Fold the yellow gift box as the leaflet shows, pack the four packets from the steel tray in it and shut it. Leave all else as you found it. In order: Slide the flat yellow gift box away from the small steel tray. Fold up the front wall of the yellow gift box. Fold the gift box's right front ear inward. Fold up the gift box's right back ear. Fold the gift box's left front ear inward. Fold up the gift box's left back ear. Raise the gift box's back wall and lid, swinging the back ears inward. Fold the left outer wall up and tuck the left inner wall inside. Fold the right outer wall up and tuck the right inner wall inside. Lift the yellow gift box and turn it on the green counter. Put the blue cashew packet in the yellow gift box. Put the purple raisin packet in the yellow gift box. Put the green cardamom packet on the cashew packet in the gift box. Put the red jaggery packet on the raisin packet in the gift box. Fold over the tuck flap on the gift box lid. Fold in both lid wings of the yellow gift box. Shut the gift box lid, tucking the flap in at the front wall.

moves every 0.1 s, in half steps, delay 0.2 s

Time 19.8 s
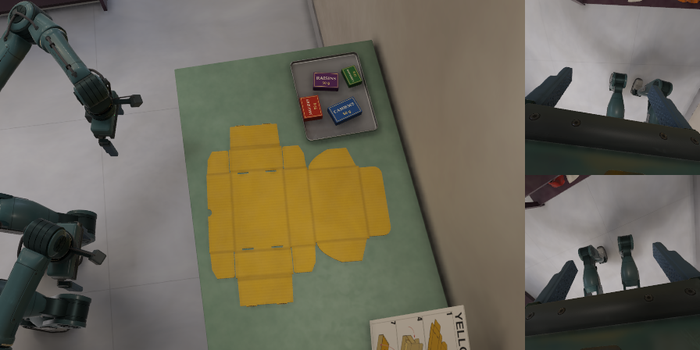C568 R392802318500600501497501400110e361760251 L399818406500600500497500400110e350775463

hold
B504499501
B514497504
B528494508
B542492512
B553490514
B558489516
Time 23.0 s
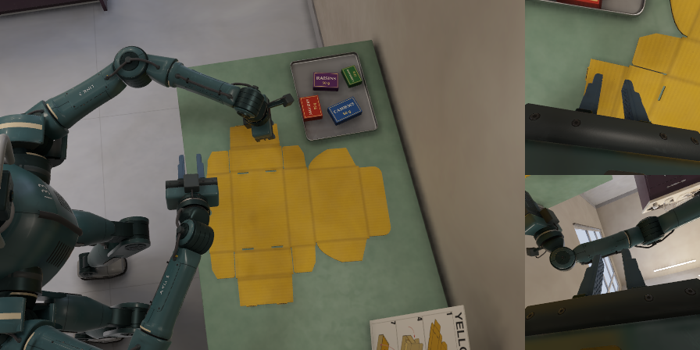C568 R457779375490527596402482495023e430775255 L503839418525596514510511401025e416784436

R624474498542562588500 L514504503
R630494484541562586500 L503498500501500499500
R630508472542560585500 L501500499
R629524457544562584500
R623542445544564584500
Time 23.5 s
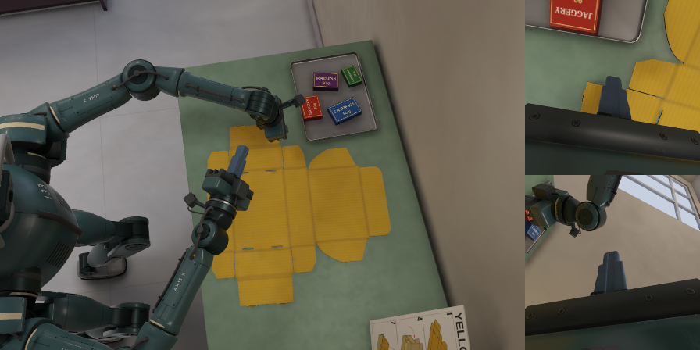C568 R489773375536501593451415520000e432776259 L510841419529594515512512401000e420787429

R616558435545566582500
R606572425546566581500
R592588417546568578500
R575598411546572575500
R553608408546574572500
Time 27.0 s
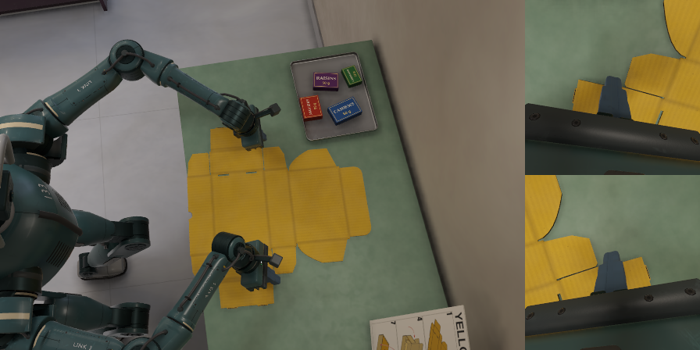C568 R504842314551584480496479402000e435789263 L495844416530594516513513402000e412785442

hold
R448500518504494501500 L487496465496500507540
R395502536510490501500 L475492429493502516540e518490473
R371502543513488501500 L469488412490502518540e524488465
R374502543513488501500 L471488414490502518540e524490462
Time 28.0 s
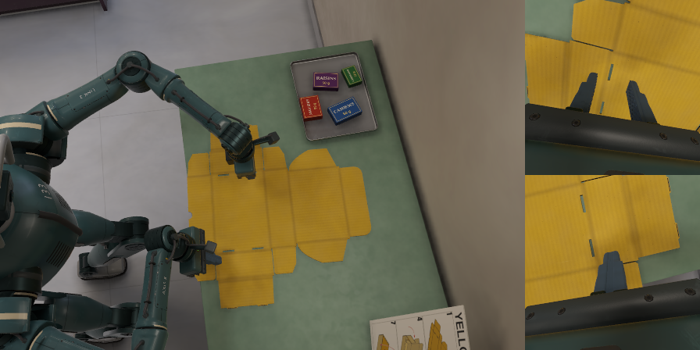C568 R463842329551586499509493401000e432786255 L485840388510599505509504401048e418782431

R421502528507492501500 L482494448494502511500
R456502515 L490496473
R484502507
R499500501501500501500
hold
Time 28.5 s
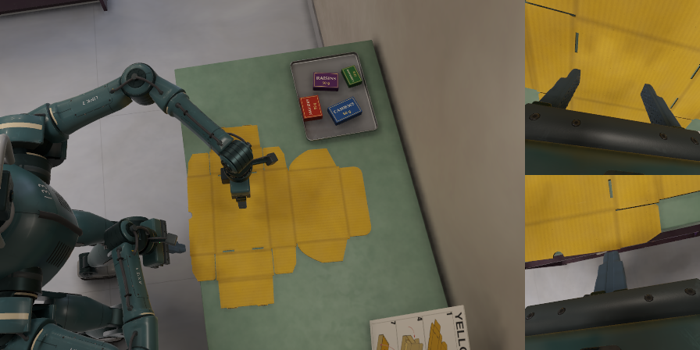C568 R443843336550586507516499401000e434787259 L480838375500600500508500400090e422782423

R500500500
hold
hold
R496524499e501506504 L500530497
R494548497e503520506 L501558496
R494556497e503530506 L500568497
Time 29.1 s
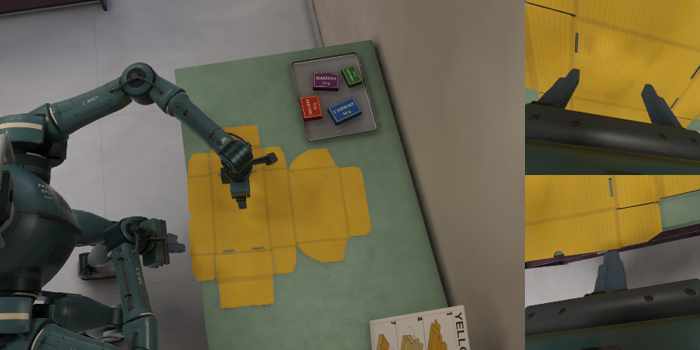C568 R443843336549587508516500401000e434787259 L480839375500600500508500400090e422782423

R499548499e503526503 L501556499
R513528501 L500544500
R525508503 L500532500
R521490501 L500528500
R513476501
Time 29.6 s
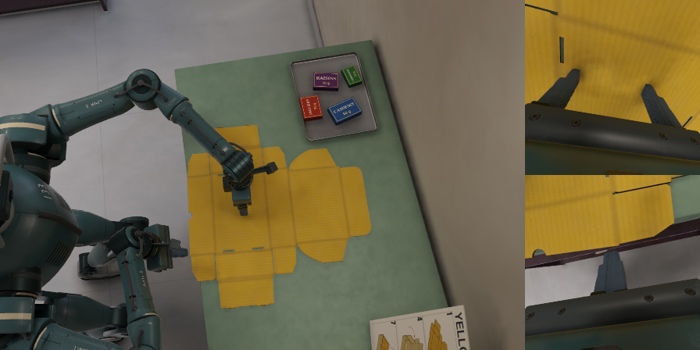C568 R443854336550586508516500401000e435792260 L480852374501600500508500400090e423788423

R516462501500502500500
R524454502500506500500
R538448504501508499500
R551450506500508497500
R564464507500506497500
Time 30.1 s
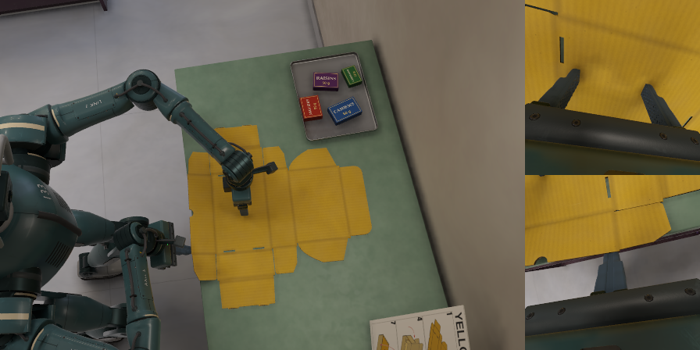C568 R447846336548587506513500401000e434789259 L481852374501600500509500400090e423789422

R569480507500506497500e500488506
R568496506e501496507
R562504506e501500504
R555516504
R549524504
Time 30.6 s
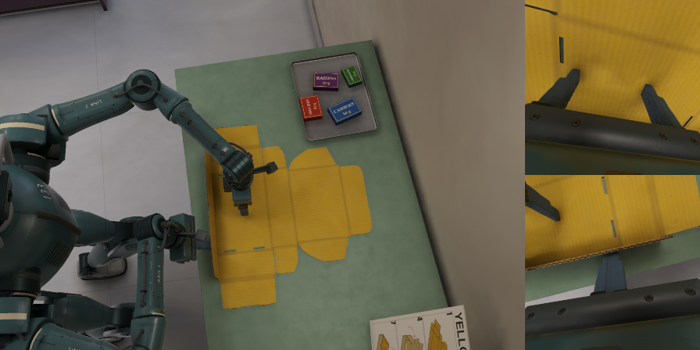C568 R461840337549587504509500400000e434786260 L481852374501600500509500400090e423789422

R541530504
R531532503
R518524501
hold
R508516500
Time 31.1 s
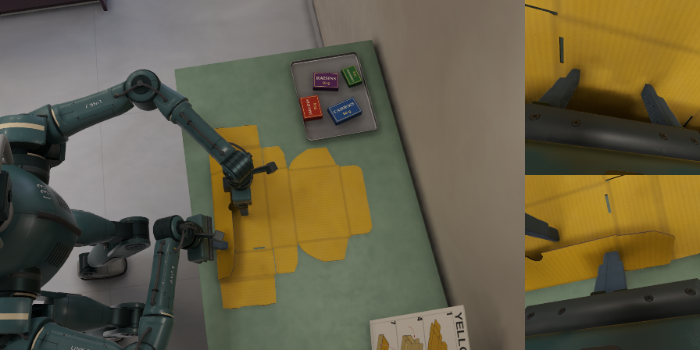C568 R470845338551586504509500400000e435789262 L481852374501600500509500400090e423789422

hold
hold
R492488500501498507500
R473464496504494513500
R453466493508492517500
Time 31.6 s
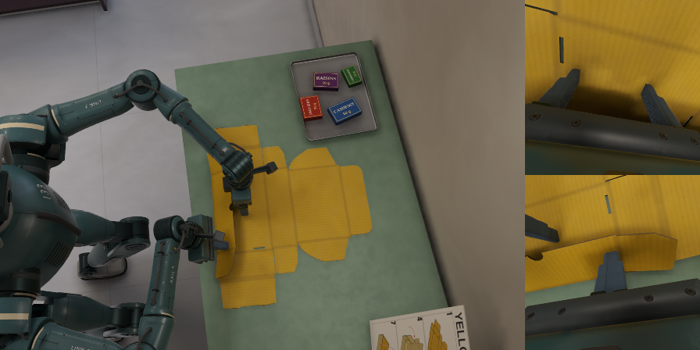C568 R471845338551586504509500400000e435789262 L481852374501600500509500400090e423789422

R443486488510494518500
R448502484510496521500e487502462
R460508480510496524500
R469508477508496525500
R472512474507496527500
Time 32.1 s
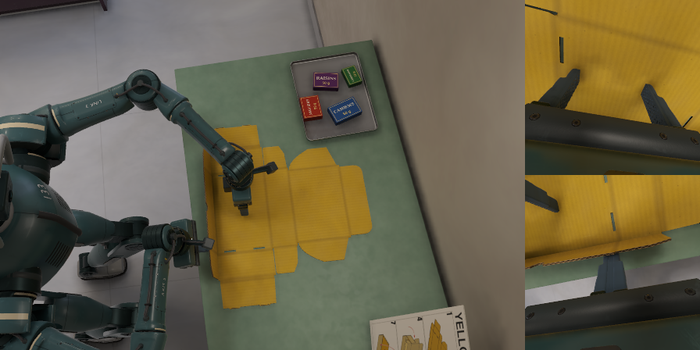C568 R458840335536592514513510401000e432788254 L481852374501600500509500400090e423789422

R485510467506496525500
R500508460506498525500
R509508458503500525500
R514508460500500525500
R544508473493500521500
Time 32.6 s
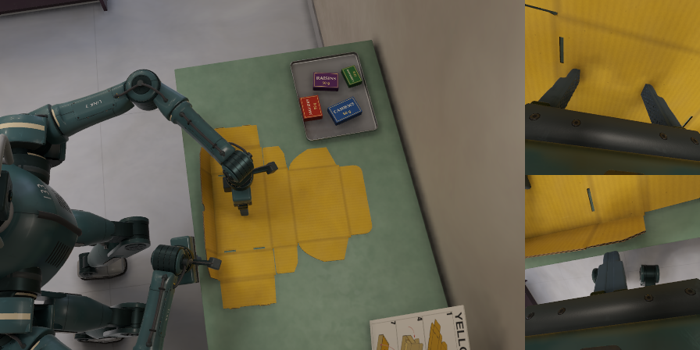C568 R453842326513597521513519403000e428791243 L481852374501600500509500400090e423789422

R576510489486500517500
R585512509494500511500e527502552
R575512524508500506500e520508542
R561516541517500503500e515518535
R548516554518500501500e515520538
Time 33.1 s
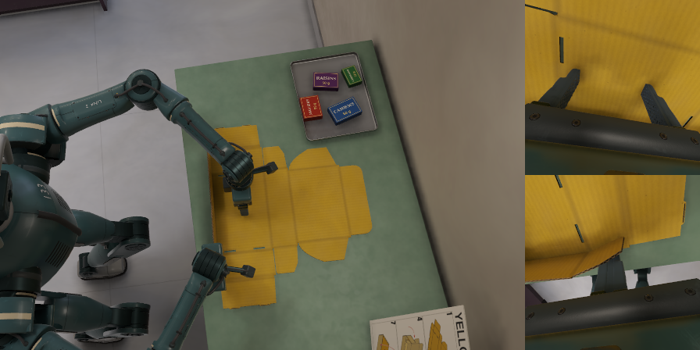C568 R468843323498598518510518402000e430793248 L481852374501600500509500400090e423789422

R497502494497500500500e497496494 L504504501500500500500
L503504503500500500500
hold
hold
L500504500
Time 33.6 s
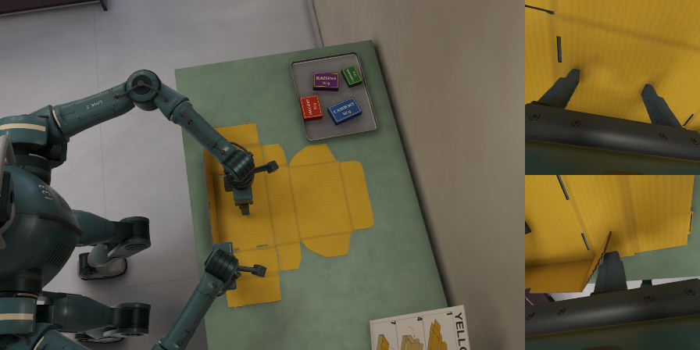C568 R472844324497598521510521403000e432794251 L481852374501600500510500401090e423789423

hold
hold
R504502501 L500514500
R507502501 L500524500
R513504501500498500500 L500528500
R518506501499496499500
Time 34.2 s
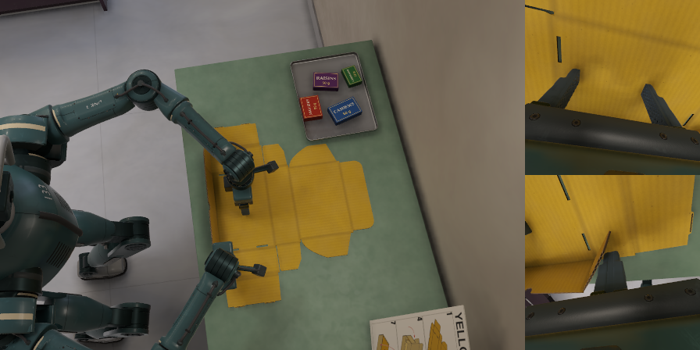C568 R472844325497598521510521403000e432794251 L481852374501600500510500401090e423789423

R523508511501496499500
R523508523507498501500
R523508531510500501500
R521508533510500501500
R514508545513500501500
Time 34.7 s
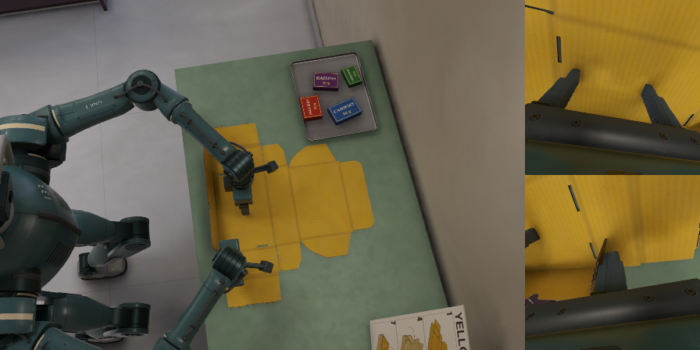C568 R476845328496597524512524404000e433795254 L481852374502600500510500401090e423789422

R505508557516500501500
R493508561517500503500
R480508556520500503500
R466506545517500503500e499514496
R457504534513500501500e494506483
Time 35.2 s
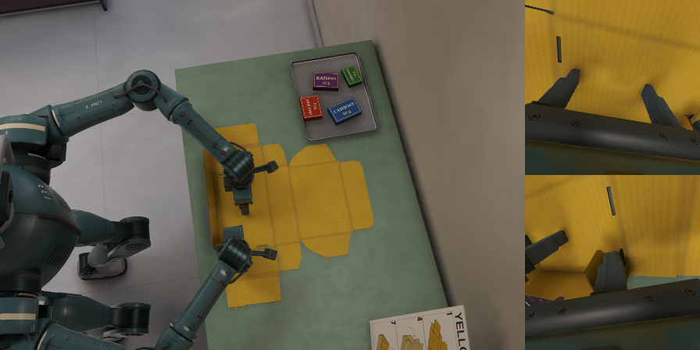C568 R477846341495593536512537408000e435799261 L481852374501600500510500401090e423789422

R456504518
R459504504
R475502497
R492502497
R518474490497500503500
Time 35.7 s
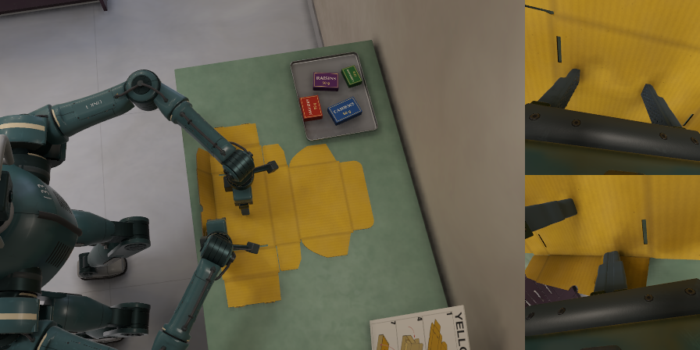C568 R466846347495590543511544411000e434801257 L481852374501600500510500401090e423789422

R547436479493500501500
R560412466486500497500
R558414454480500494500
R570440439475502489500e499442516
R587472428472502483500e501452521
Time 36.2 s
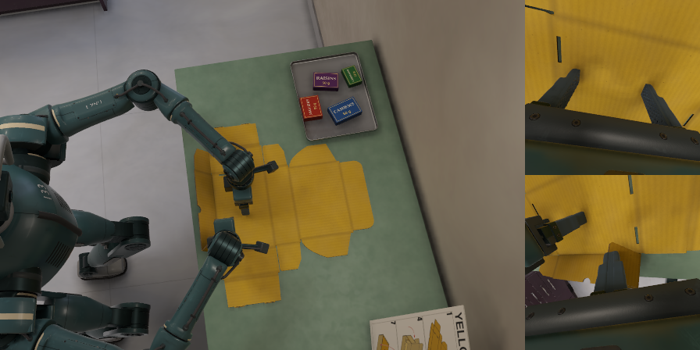C568 R474832341496593537512537408000e434795259 L481852374501600500510500401090e423789422

R598504428472502480500
R602528438473502479500
R602552452476504479500
R596572469482504479500
R581572482485502482500
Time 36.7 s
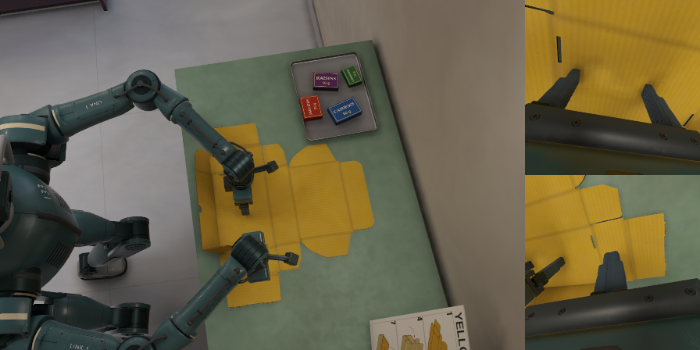C568 R497829324512598514514512402000e435786265 L481852374501600500510500401090e423789422

R564558488489502486500
R540536494494502491500
hold
R504508501499500499500
hold
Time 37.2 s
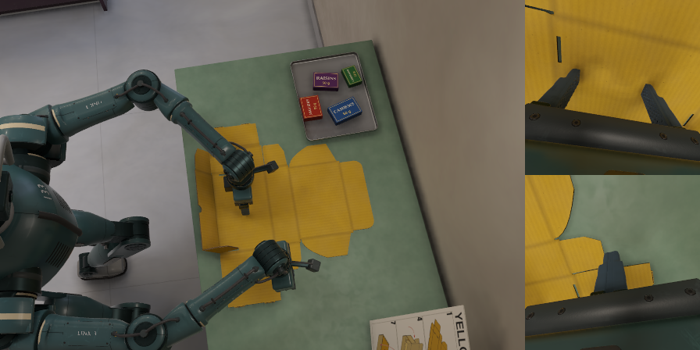C568 R513842319524597503512500401000e437792276 L481852374501600500510500401090e423789422

hold
R504522501
R504542501
R503548503
R503536503e501510501 Le501514501
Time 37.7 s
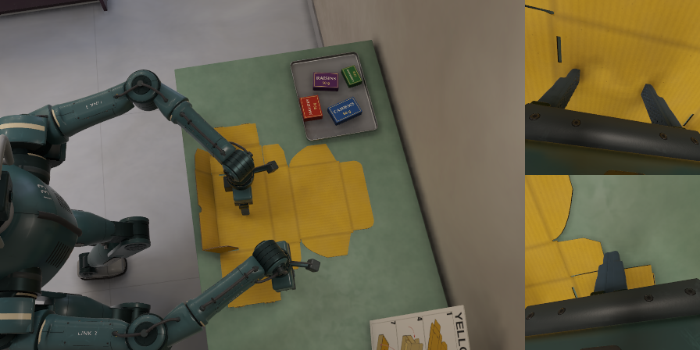C568 R513845319524597503512500401000e437793277 L481852374502600500510500401090e423789422

R501520510
R500508517
R501496516
R503484508
R501472513504498501500
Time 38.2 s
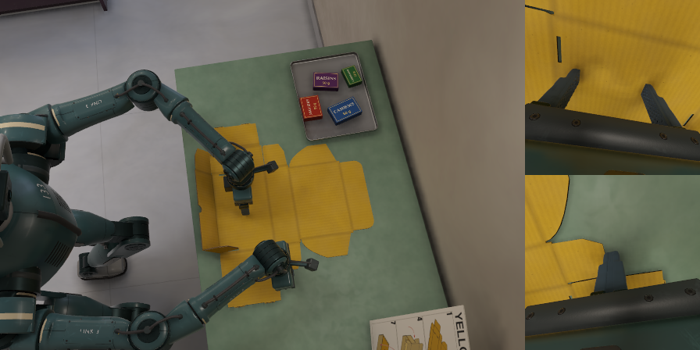C568 R513851321524597502512499401000e437796278 L481852374502600500510500401090e423789423

R501464516508498503500
R498458527517496506500
R498454538527492507500
R496460552534492509500
R496470561535492510500
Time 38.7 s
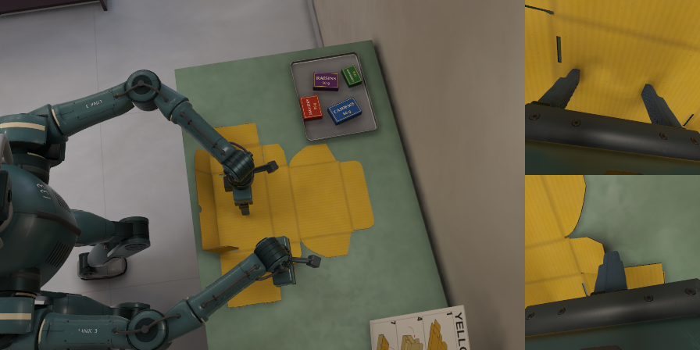C568 R512841324521597511514508401000e437793279 L481852374502600500510500401090e423790423

R494486568534492511500
R494502571532492510500
R496520566527494507500
R496532558520496506500
R498540547510498504500
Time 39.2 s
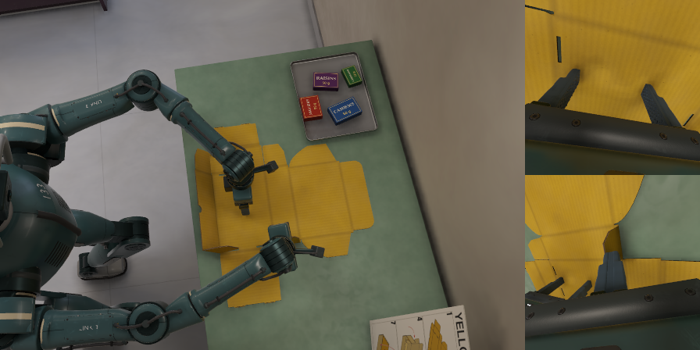C568 R510835340512591540519538409000e437793284 L481852374502600500510500401090e423790423

R498538538
R498540527
R501538518
R500534514
R499530513
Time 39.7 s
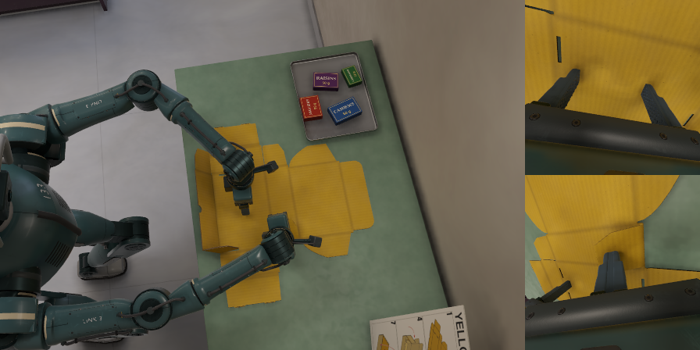C568 R509844350510588546519544412000e437798292 L481852374502600500510500401090e423789423

R500520508
R501508504
R504484484499500499500
R506456463494502497500e509472452 Le500514500
R510436451486504494500
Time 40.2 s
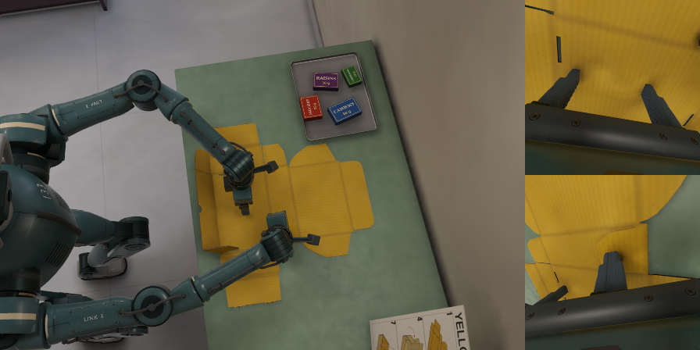C568 R509848352510588546519544412000e436801294 L481852374502600500510500401090e423790423

R509432455479504493500
R507440465479504493500
R506454475483504494500
R506474486489502497500
hold
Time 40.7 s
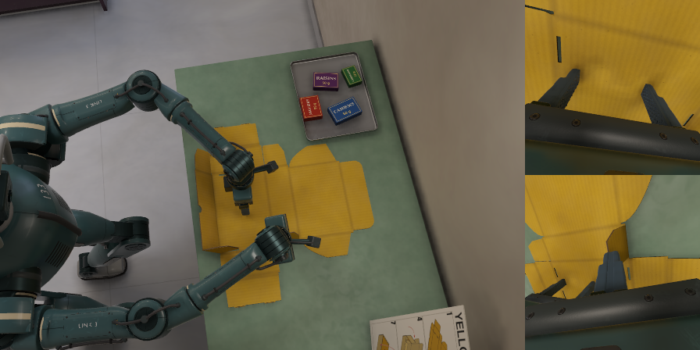C568 R510831341517593532518529406000e437791285 L481852374502600500510500401090e423790423

R503502500500500500500
R503504500
hold
hold
hold
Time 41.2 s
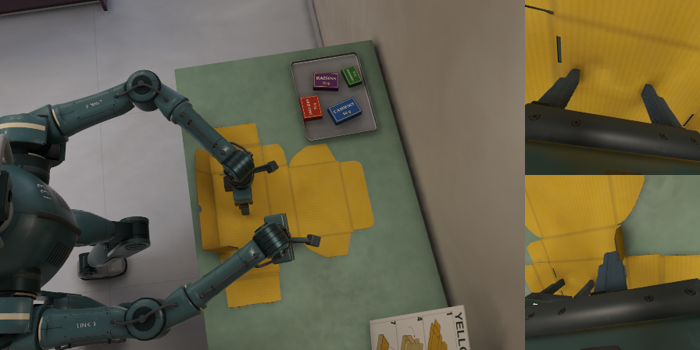C568 R510829340518594530518526405000e437789285 L481852374502600500510500401090e423790423

R504504501
R507506501
hold
R504506501
hold
hold
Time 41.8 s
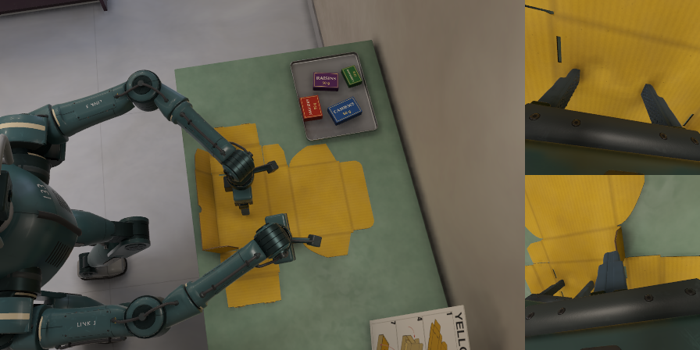C568 R511829340518594530518526405000e437789286 L481852374501600500510500401090e423790423

R483496508490476499540 L499484504500498503460e496482501
R463490517480452497540e497484511 L494444508500496503460
R452484520476442496540e496478510 L477412523497496503460
R450480518477442494540 L455412537496498507460
R455490520477442497540 L439432549494500511460
R456494521477442497540 L429448553494500514460
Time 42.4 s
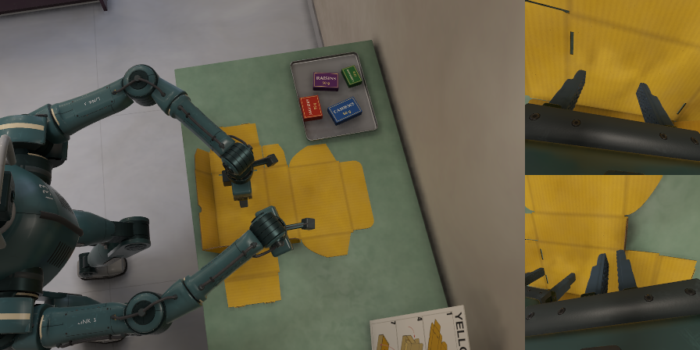C568 R504827343513596523544515412018e436786288 L479842376499600500512500401070e421784425

R455500525480442497540 L419464555494500514460
R457508525484440499540 L411480552496500513460
R460520528487440501500 L406498551496500513466
R460526531489440503500e498502524 L408514549496500513500
R462532532489440503500 L419540541497500511500
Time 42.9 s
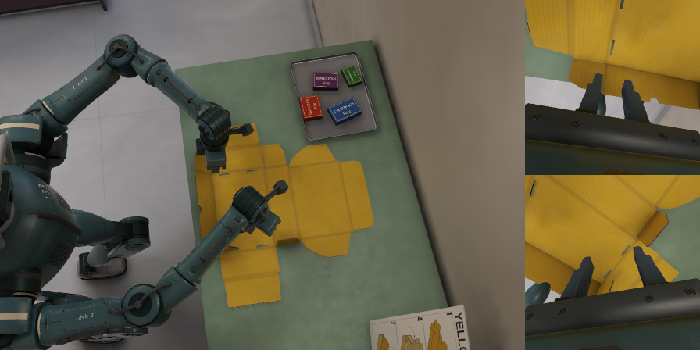C568 R492826349507599510584499446063e436784291 L460829390489599495513496401025e409780443

R463538531489440503500 L436560529499500510500
R466556528490442504500 L463566517e479522521
R472570525493450504500 L487558507
R482570515494470503500 L499534501
R491564506
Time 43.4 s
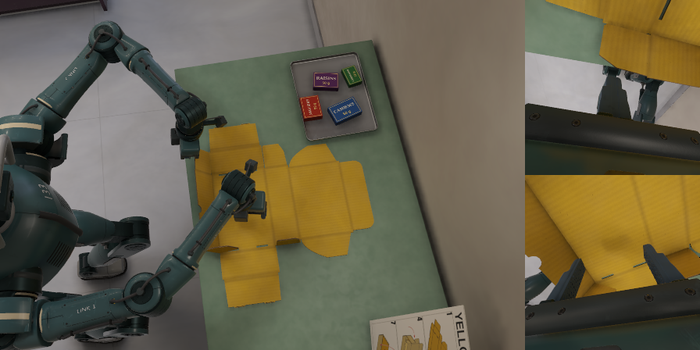C568 R482836357501600502600499499085e435788298 L442840400481598493513495401000e397786456

R499560501500498500500 L501502499
R501554499
R501532499
R501528499
L501502501500500503500
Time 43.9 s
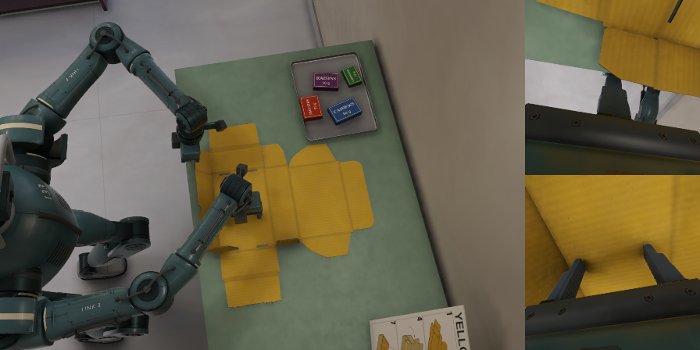C568 R480851359500600500599500513085e435796299 L441844400481598493513495401000e398787456

hold
hold
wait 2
L506502500
L507504501
hold
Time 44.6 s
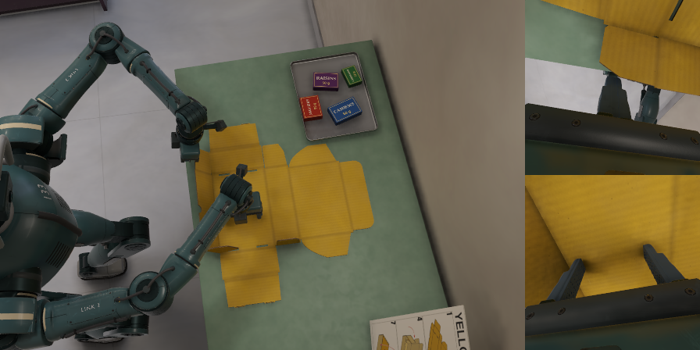C568 R480851359500600500599500513085e435796299 L441844400480598493513495401000e398787456

hold
L503502500
hold
L507510501499500493500
L511524503499498479500
L525518506499498476500
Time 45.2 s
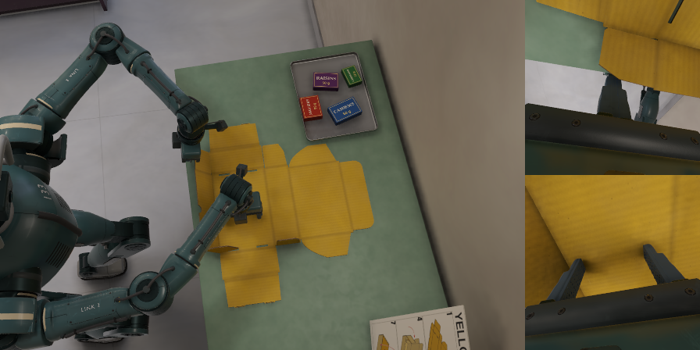C568 R480851359500600500599500513085e435796299 L442844400481598493513495401000e398787456

L544490510496500484500
L561478513490500496500
L565488517489498506500
L568506512487498504500
L571516500487500493500e524508482
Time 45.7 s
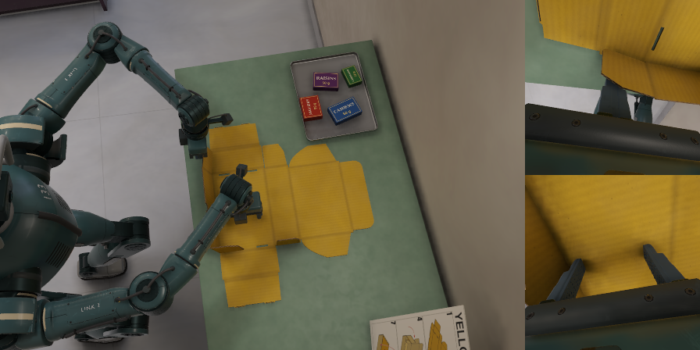C568 R480851359500600500599500513085e435796299 L452844402493599487513488402000e396788457

L569518485485500484500e517506486
L564516468485498482500e516514487
L551512452483498486500e518514485
L534510441482500490500
L514510438482500496500
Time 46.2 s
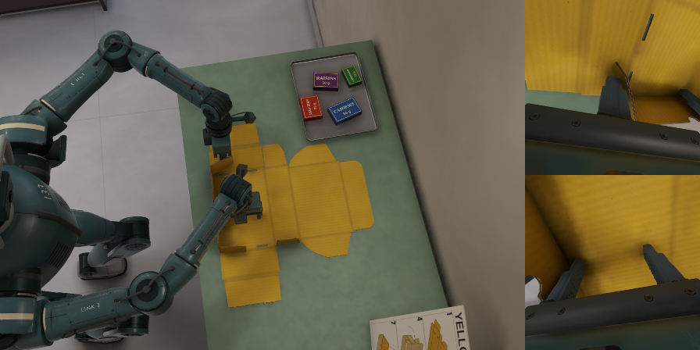C568 R480851359500600500599500513085e435796299 L468847398502597474513474404000e403791452

L499508439480500497500
L483508443482500499500
L472506455487500499500
L465506467492500500500
L460504483
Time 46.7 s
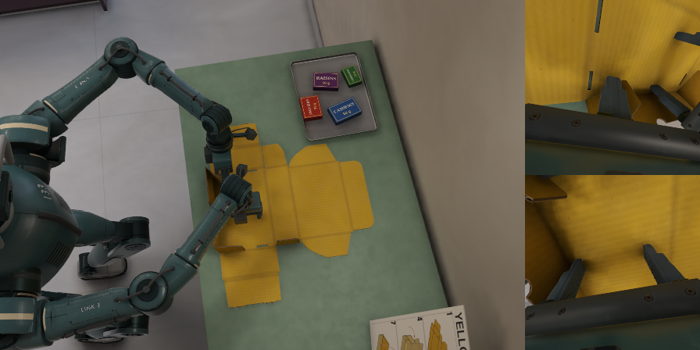C568 R480851359500600500599500513085e435796299 L468848383505591459511459410000e405795450

L469502494
L484502499
L506484509501500501500
L531448526506500503500e511472489
L547418544513500501500e513452484
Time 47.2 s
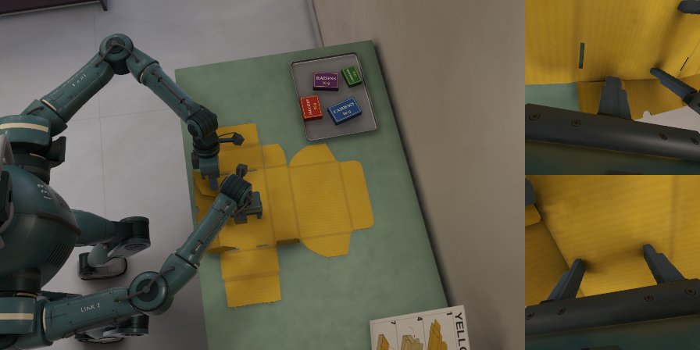C568 R480851359500600500599500513085e435796299 L461848379506590456511456411000e402796453

L546410558518500501500
L546432572525500497500
L559462588531498492500
L572496595531498489500
L580522592533498487500
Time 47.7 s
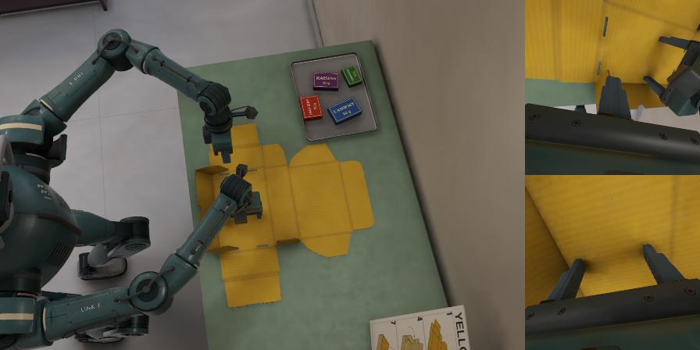C568 R480851359500600500599500513085e435796299 L472829394508596472511471405000e405786450

L586546578530496487500e528504469
L586566558526496486500e533512465
L579574546520496486500
L562564531516498487500
L542544520511498492500
